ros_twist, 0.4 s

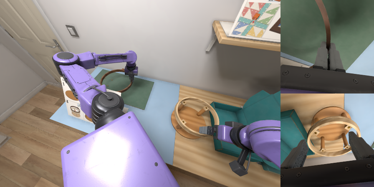R 413 -21 1106, 24 20 -95, -66 75 -1, 94. L 319 566 977, -2 2 -100, 81 -58 -3, 8. Base. Head 58 54. Camera 88 63 1532, 31 51 -80, 85 -52 0

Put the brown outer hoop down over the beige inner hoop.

right_twist: {linear: {x: 0.000, y: 0.000, z: 0.000}, angular: {x: 0.00, y: 0.00, z: 0.00}}
right_gripper: {position: 0.094}
left_twist: {linear: {x: 0.108, y: -0.196, z: 0.054}, angular: {x: 0.00, y: 0.00, z: 0.00}}
left_gripper: {position: 0.000}
cmd_vel: {linear: {x: 0.000, y: 0.000}, angular: {z: 0.000}}
head: {pan: 0.00, tilt: 0.00}
